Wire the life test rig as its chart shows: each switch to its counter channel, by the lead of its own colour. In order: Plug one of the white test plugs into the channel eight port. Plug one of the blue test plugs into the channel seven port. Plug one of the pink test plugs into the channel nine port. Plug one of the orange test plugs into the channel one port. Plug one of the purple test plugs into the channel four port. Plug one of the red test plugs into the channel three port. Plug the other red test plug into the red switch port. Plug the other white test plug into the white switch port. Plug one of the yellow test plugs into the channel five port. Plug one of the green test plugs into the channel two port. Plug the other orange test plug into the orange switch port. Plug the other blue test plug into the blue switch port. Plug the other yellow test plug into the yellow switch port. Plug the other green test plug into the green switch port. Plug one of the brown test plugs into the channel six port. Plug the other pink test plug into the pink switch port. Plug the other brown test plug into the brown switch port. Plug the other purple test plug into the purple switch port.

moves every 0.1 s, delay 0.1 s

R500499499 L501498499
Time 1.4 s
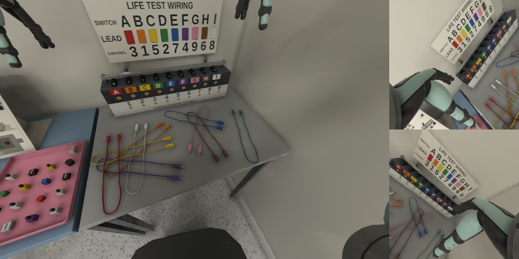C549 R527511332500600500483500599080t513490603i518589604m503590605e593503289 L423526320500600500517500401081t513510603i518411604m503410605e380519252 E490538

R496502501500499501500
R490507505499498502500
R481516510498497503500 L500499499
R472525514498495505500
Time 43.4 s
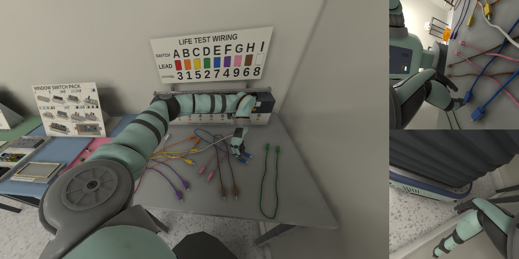C543 R554742177519588456478547585080t513490603i518589604m503590605e537624157 L536614330532592476561500579010t513477605i513445605m505463562e470559342 E541537

hold
L501507497501499501500t500501499i500499500
L502515496501498501500
L501515497t500501500
L500511498
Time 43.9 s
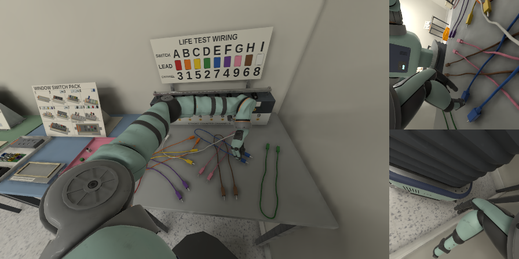C543 R554742177518588456478547585080t513490603i518589604m503590605e537624157 L537618329531592477560500580011t513477604i513444605m505463562e471562341 E541537

L499507499
L499503499
hold
L500499499
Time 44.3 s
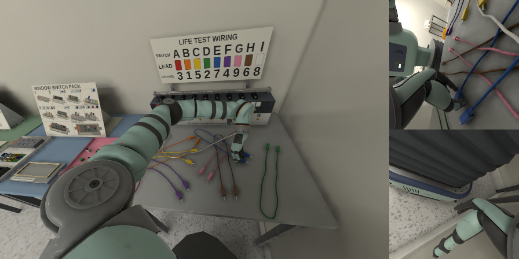C543 R554742177518588456478547585080t513490603i518589604m503590605e537624157 L537622329531592477560500580012t512478605i513444605m505463562e471564341 E541537

Lt500496500i499502500
Lt500494500i500504500
Li500504500
Lt500495500i500505500
Lt500495500i500505500
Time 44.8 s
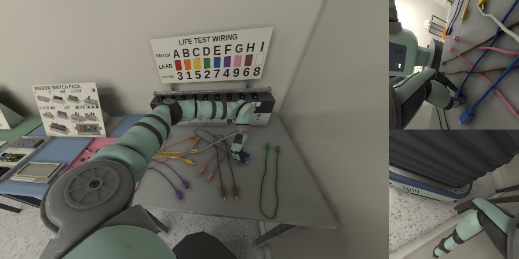C543 R554742177518588456478547585080t513490603i518589604m503590605e537624157 L537622329531592477560500580005t512473605i513447605m505463562e471564341 E541537

Lt500495500i500505500
Lt500498499i500502499
Lt501494498i501506498m500500499
Lt502490496i502509496m500500497
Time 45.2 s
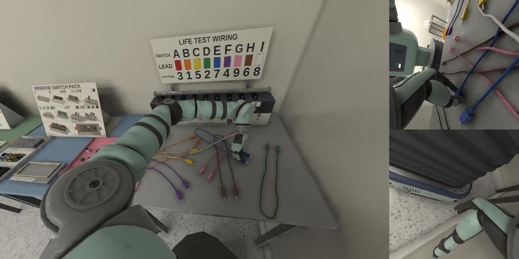C543 R554742177518588456478547585080t513490603i518589604m503590605e537624157 L537622329531592477560500580002t512471605i513449606m505463562e471564341 E541537

hold
Lt501495498i501505498m500500497
Lt500496499i500504499m500500497
hold
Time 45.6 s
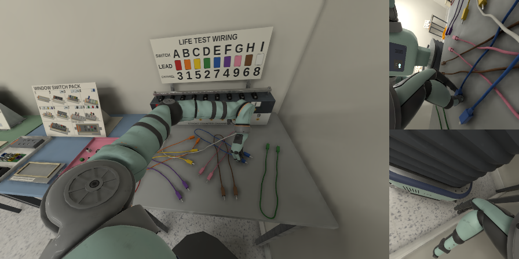C543 R554742177518588456478547585080t513490603i518589604m503590605e537624157 L537622329531592477560500580001t513470604i514450605m506463559e471564341 E541537

Lm500500498
hold
hold
L499493499t501493498i501507498m500500499
L499486500500499500500t501492498i501508498m500500498
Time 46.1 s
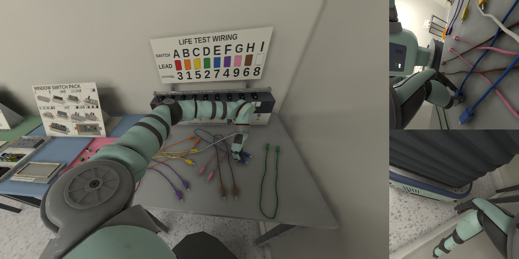C543 R554742177518588456478547585080t513490603i518589604m503590605e537624157 L537622329531592477560500580002t513471604i513450605m506463557e471564341 E541537

L499480501500497500500t501492497
L499478503500494500500m500500498
L500483507499488499500t501492497m500499498
L500490510499484499500
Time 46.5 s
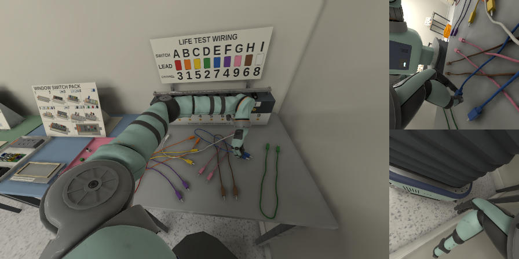C543 R554742177518588456478547585080t513490603i518589604m503590605e537624157 L537615330532592479556500583001t513470604i513450605m506463555e469560342 E541537

L499495511499482499500
L499497512500482499500
L500497512500482499500
L500497511500482499500
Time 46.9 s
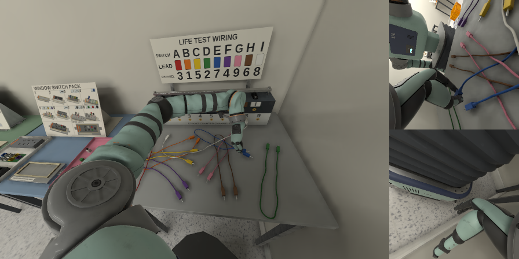C543 R554742177519588456478547585080t513490603i518589604m503590605e537624157 L537612335538592487533500595001t513470604i513450605m506462553e462562343 E541537

L499498510500482499500
L499497511500482499500
L500497511500482499500
L500497511500482499500
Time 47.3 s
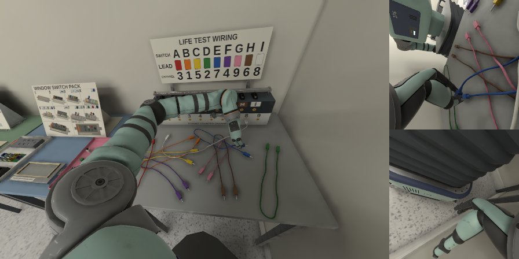C543 R554742177519588456478547585080t513490603i518589604m503590605e537624157 L537612340541591498505500600001t513470604i513450605m506462553e455564343 E541537

L500497510500482499500
L500497511500482499500
L501498511500482498500
L501498511501482498500t500493498i501509497m500500499
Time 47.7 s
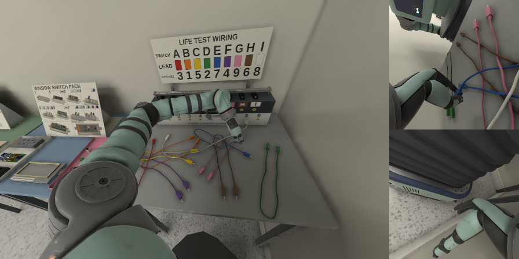C543 R554742177519588456478547585080t513490603i518589604m503590605e538624157 L538611346541591509478500598001t513470604i513450605m506462553e449565342 E541537

L500497510501482499500
L500497510500482499500
L501497511500482499500
L501497511501482499500
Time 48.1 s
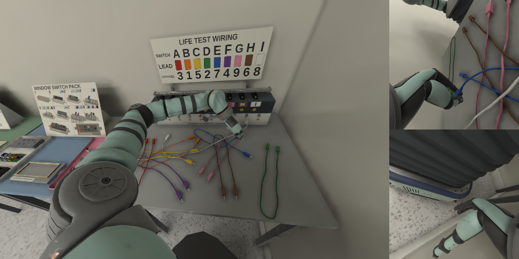C543 R554742177519588456478547585080t513490603i518589604m503590605e538624157 L538611352538590521452500588002t512470604i513450605m506462552e444566341 E541537

L501497511501482499500
L501497511501482499500
L501497511501482499500
L501497510501482500500
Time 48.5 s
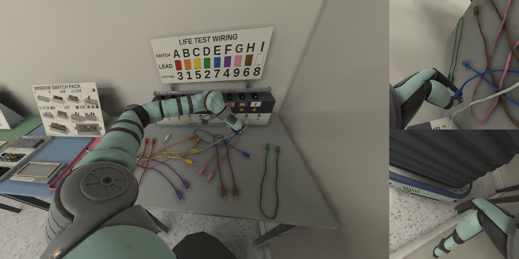C543 R554742177519588456478547585080t513490603i518589604m503590605e538624157 L539610357532590531430500571002t512470604i513450605m506462552e441566341 E541537

L501498511501482500500
L501497511501482499500
L501497511501482499500
L501497511501482500500
